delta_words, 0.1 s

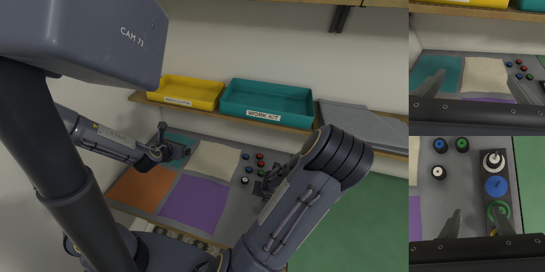R 258 730 529, 15 88 44, 95 0 -33, 54. L -87 536 631, 35 44 83, 92 0 -38, 110. Base. Camera 819, 1 62 78, 100 -1 0

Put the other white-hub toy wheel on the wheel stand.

R left 16 down 1 away 44 tipaway 0 L right 0 tipaway 0
